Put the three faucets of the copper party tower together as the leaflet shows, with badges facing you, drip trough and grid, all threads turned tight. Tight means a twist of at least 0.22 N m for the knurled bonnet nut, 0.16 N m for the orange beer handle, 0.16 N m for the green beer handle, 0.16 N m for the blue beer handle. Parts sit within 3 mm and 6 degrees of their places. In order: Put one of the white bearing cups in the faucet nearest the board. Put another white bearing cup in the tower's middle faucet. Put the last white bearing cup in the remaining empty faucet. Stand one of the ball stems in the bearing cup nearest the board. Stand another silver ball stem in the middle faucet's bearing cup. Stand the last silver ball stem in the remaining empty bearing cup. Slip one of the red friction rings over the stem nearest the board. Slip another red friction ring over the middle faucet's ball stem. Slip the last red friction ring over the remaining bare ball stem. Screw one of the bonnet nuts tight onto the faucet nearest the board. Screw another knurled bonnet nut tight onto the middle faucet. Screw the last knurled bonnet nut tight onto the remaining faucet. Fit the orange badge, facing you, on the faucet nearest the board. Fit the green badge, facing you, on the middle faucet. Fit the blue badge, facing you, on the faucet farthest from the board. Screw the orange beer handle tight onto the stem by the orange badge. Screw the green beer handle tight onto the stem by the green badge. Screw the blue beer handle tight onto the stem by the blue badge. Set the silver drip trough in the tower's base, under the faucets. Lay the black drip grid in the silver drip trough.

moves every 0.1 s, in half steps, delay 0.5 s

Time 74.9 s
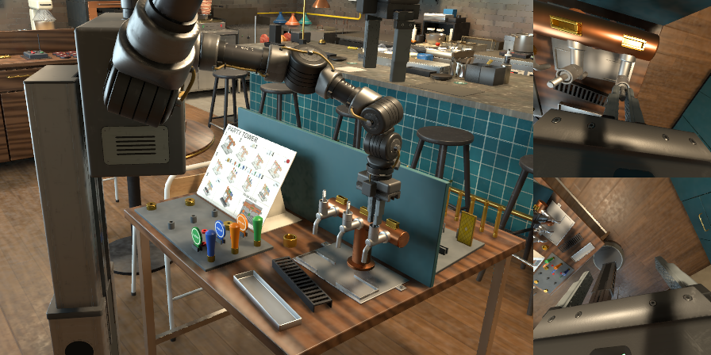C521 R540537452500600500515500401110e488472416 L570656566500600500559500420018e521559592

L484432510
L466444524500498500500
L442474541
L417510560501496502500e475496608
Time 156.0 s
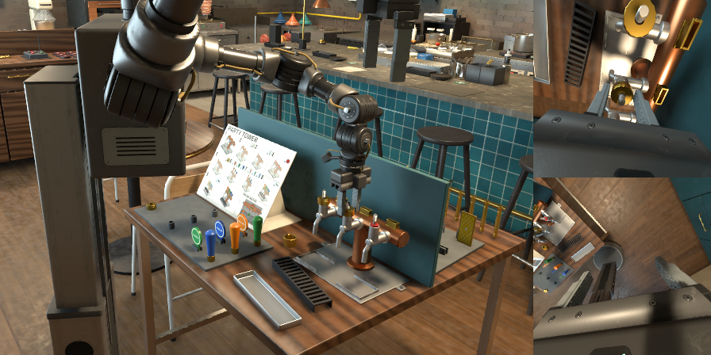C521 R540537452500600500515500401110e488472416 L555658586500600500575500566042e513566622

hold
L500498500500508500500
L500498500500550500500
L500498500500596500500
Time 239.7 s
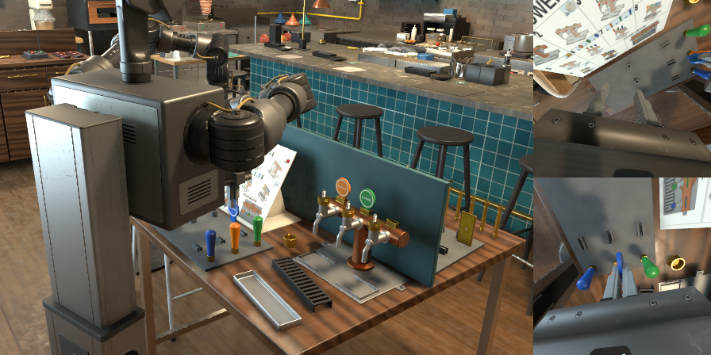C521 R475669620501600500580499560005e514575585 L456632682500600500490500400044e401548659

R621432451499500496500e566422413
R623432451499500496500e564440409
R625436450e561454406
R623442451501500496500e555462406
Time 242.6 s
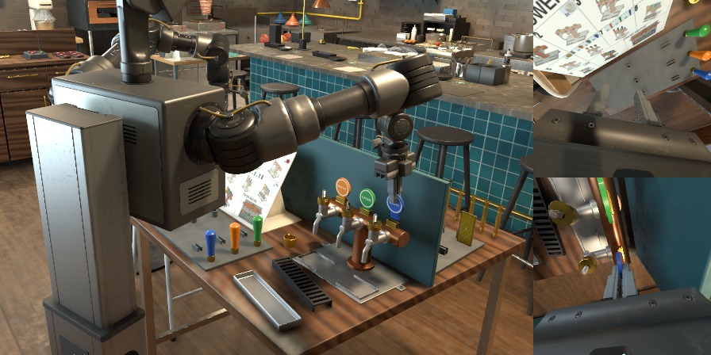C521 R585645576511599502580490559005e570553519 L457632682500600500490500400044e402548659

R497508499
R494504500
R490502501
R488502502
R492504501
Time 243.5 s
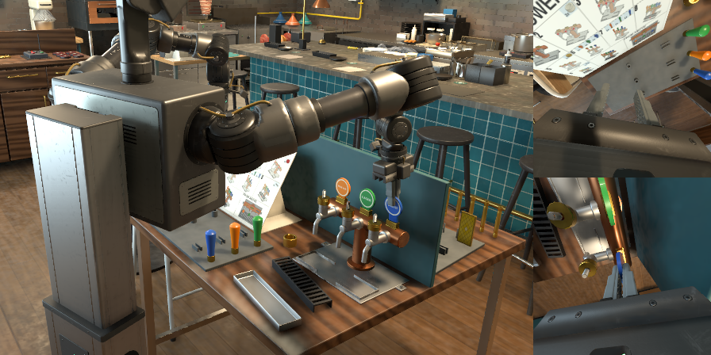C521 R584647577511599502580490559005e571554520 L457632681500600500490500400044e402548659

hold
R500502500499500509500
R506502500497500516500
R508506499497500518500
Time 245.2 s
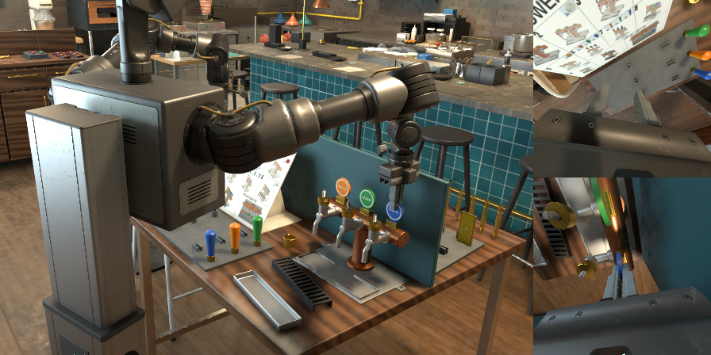C521 R585650577500600500581500559005e571557522 L456632682500600500490500400044e401548659

R497488499
R500470500
R494454502500498500500
R483450506500492500500
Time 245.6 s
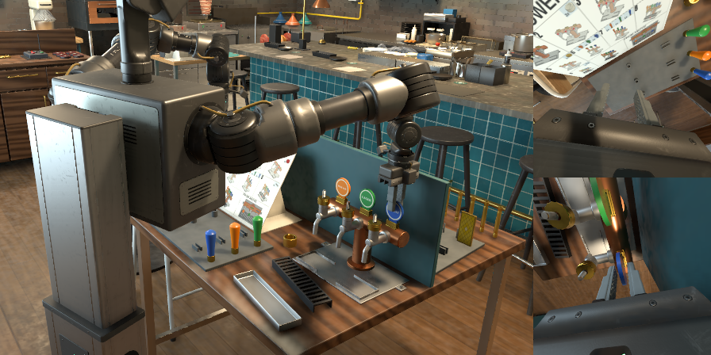C521 R585650577500600500581500559020e571557522 L457632682500600500490500400044e401548659

R460466511500482500503
R434490518500470500500
R407512525500458500506
R386520532500448500500e485494539
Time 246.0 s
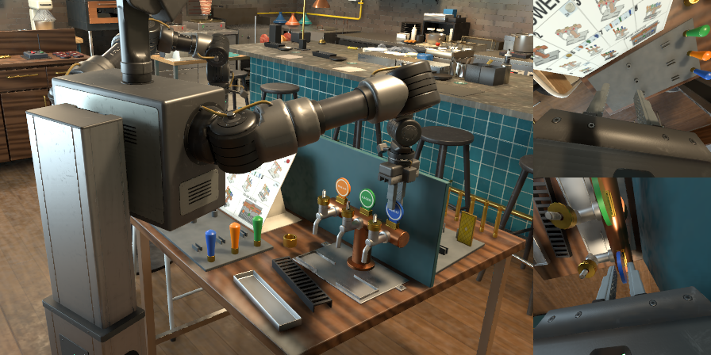C521 R585648577500600500581500559020e571556522 L457632682500600500490500400044e402548659

R373522536498442501503e478492554
R367522538498440501500e473496564
R365524539501438502500e467500572
R365522539501438502500
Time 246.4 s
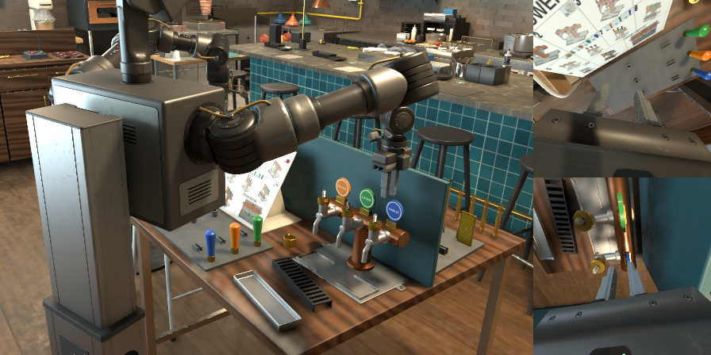C521 R578641579500600500573500568023e569552522 L457632681500600500490500400044e402548659

R367522536501440502505
R367524536501440502500
R367524538500438500503
R365524539500438500500e422508596
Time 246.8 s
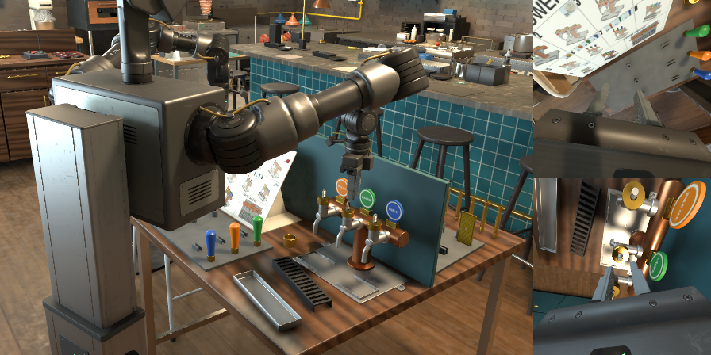C521 R557645585501600499547500588029e565551532 L457632682500600500490500400044e402548658

R365522539500440500503e415506592
R365522537501440502500e408510585
R367524536501440502503e405516580
R370528535501440502500e400520573
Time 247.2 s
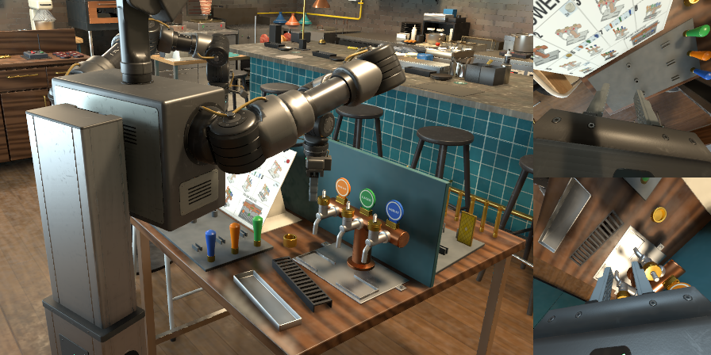C521 R527650594500600500501500600034e557552548 L457632682500600500490500400044e402548659

R388540531500448500500
R413562525500460500500
R448570515500476500500
R475568506503488501500
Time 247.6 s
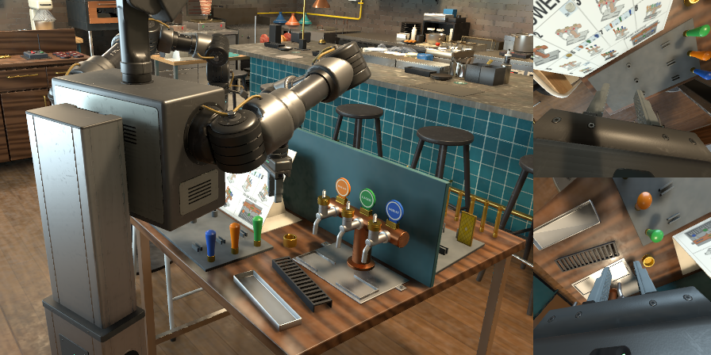C521 R500655601500600500460500592040e540554567 L456632682500600500490500400044e402548659

R494550502
R500530500
R500512500
R499504498500500500500
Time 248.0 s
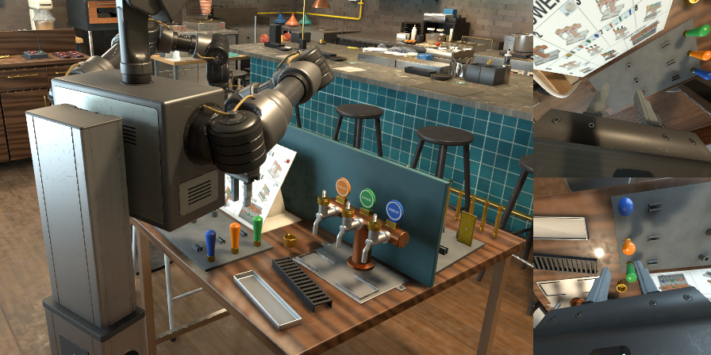C521 R478663608500600499430501571043e521560580 L456632682500600500490500400044e402548658

hold
hold
hold
hold
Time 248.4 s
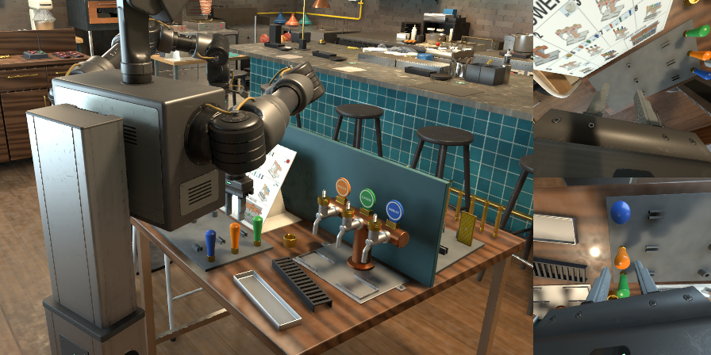C521 R474674609500600500426500567043e517569583 L457632682500600500490500400044e401548658

hold
R500514500
R501530502
R503546501
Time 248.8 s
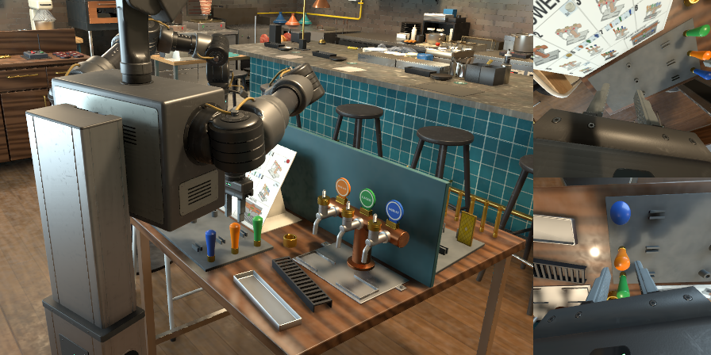C521 R474675608500600500426500567043e517569583 L457632682500600500490500400044e401548658

R503550501
R500544500e503548501
R499532498e503540501
R499516498e503524501
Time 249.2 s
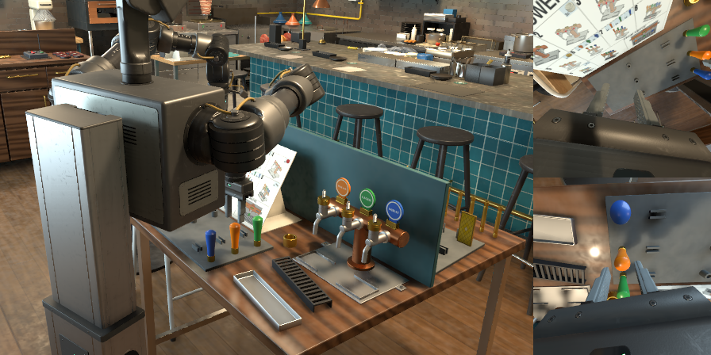C521 R474676609500600500426500567043e518570583 L456632682500600500490500400044e401548658

R500506500e500508500
hold
R500498500500500500479
hold
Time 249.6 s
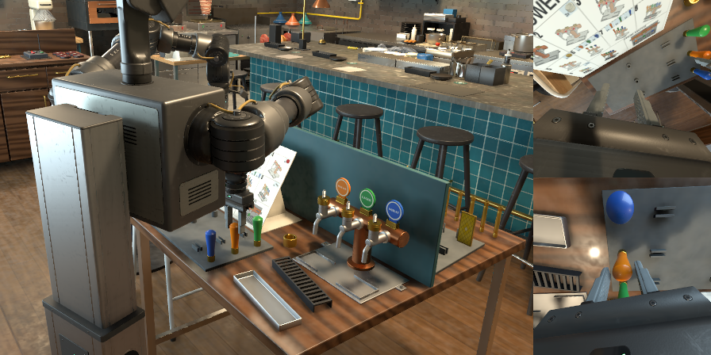C521 R475686609500600500426500567043e517578584 L457632682500600500490500400044e401548658

hold
hold
R500500500
hold
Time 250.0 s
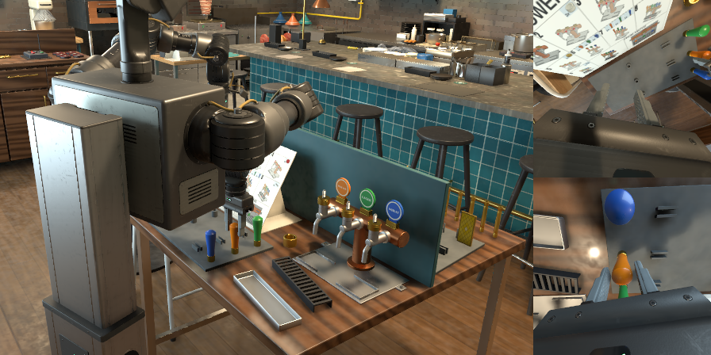C521 R475687609500600500426500567043e517581584 L457632682500600500490500400044e402547659

hold
hold
R500478500
R502454499500498500500
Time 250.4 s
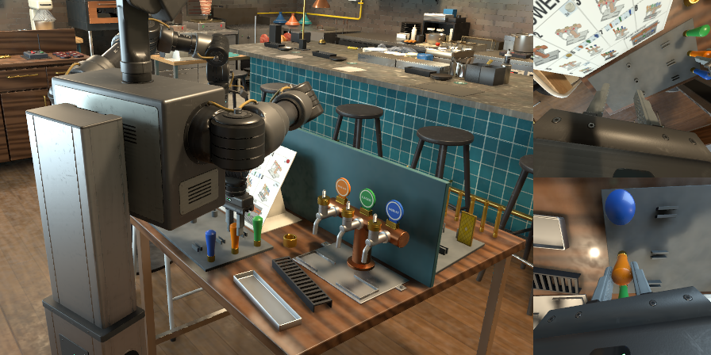C521 R475687609500600500426500567030e517581584 L457632682500600500490500400044e402547659

R508424499500492500500
R518402498500482500500
R535384499500462500500
R556378498500442500500
R577392495498420501500e546394449
R592406497498406501500e548404442
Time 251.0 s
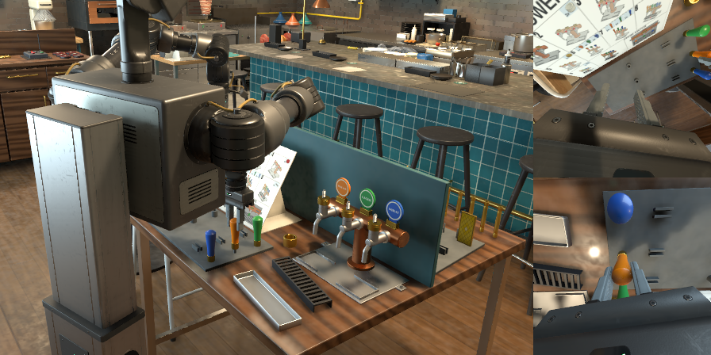C521 R475681609500600500425500566030e518578584 L457632682500600500490500400044e402547659

R597426495500400500500e545420441
R597438495500400500500
R597446495500398500500
R596446497500398500500
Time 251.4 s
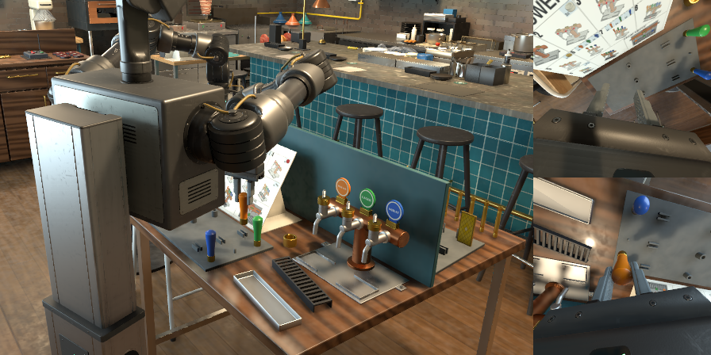C521 R483659608500600500409500541030e525560579 L456632682500600500490500400044e402547659

R596446497500398500500
R595446495500398500500e527462449
R595446495500398500500e530474450
R595446495500400500500e532486456
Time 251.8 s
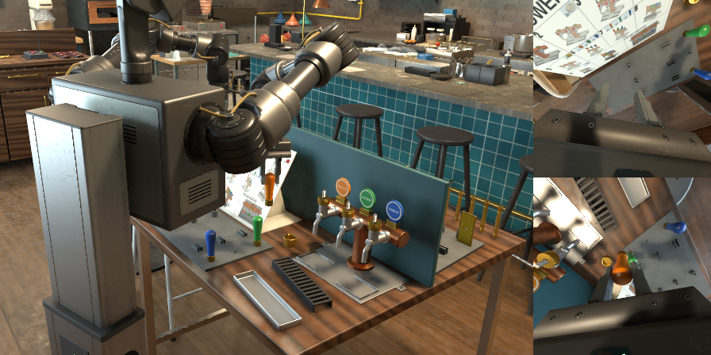C521 R502644607500600500403500474030e534543567 L457632682500600500490500400044e402548659

R585450497500408500500e528494463
R571462497499424498500e516492473
R550486498499446498500
R529508499499466498500
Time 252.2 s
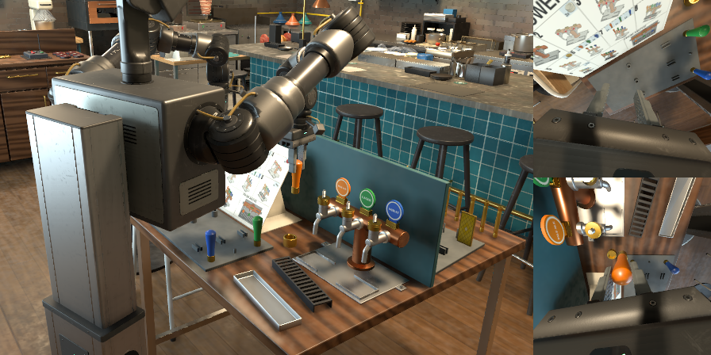C521 R522633607499600500443500418030e540534556 L457632682500600500490500400044e401548659

R513522500500482500500
R504522501
R500518500
R499512498
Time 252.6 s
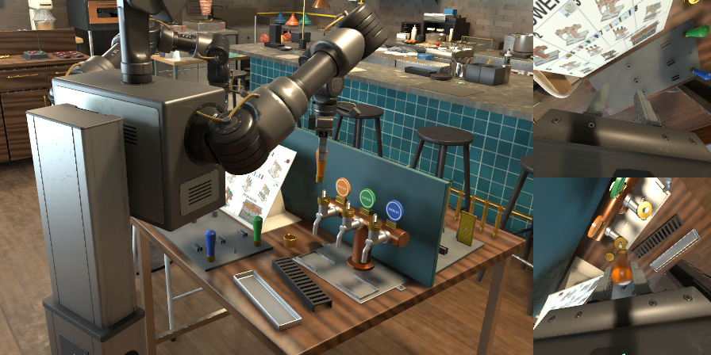C521 R536625606499600500493500400030e546532548 L457632682500600500490500400044e401548659

hold
R499502498
hold
hold
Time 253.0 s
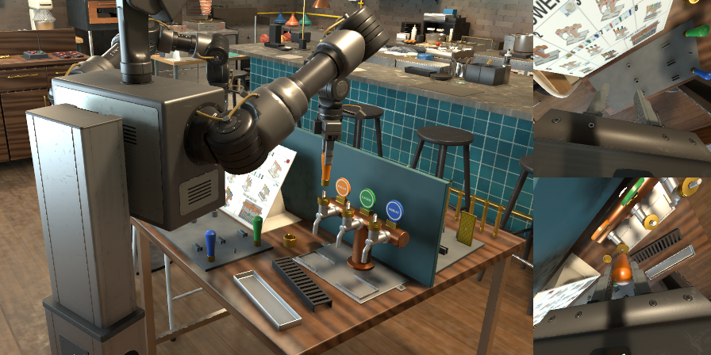C521 R541628606500600500509500400030e547533548 L457632682500600500490500400044e401548659

hold
R487502500501500485500
R477506499503500472500
R475510500502500470500
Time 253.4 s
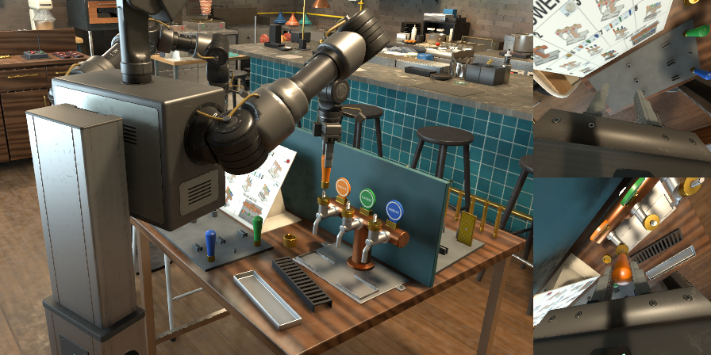C521 R540630606500600500509500400030e547534549 L457632682500600500490500400044e402548659

R481510500501500478500e480504523
R494508500501500489500e498512513
R504506499e508514504
R510504499e508508499
R508502499501500502500
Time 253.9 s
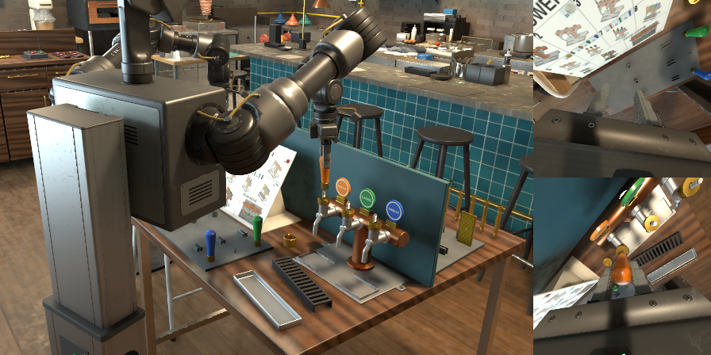C521 R539631606509600501509500400030e544533551 L457632681500600500490500401044e402548658

R511500501499500511500
R515500501498500520500
R515502501498500526500
R513504500497500524500
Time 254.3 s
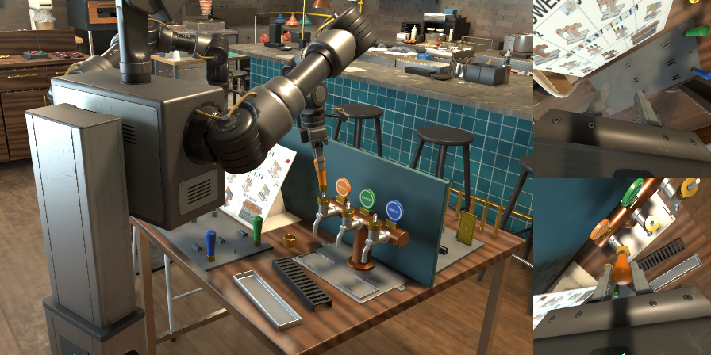C521 R537632606519598501509500400030e542534554 L456632682500600500490500400044e401548659

R506502500499500515500
hold
hold
hold
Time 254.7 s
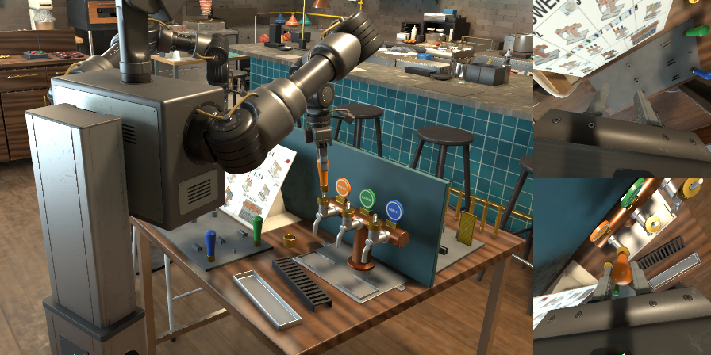C521 R539633606512599501509500400030e546536552 L456632682500600500490500400044e401548659

hold
R499504498
R499508498501500502500
R499510498
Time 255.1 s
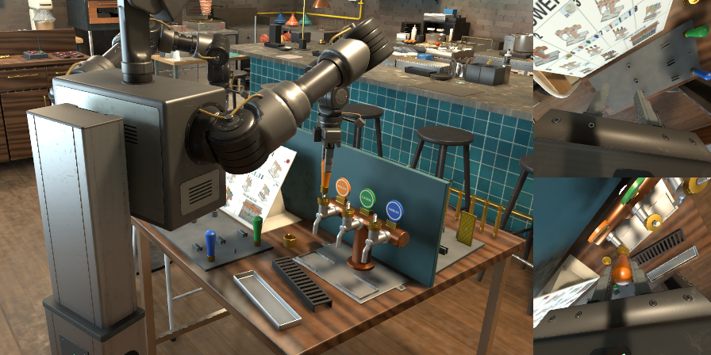C521 R541633606500600500509500400030e549539549 L457632682500600500490500400044e402548659

R498508501
hold
hold
hold
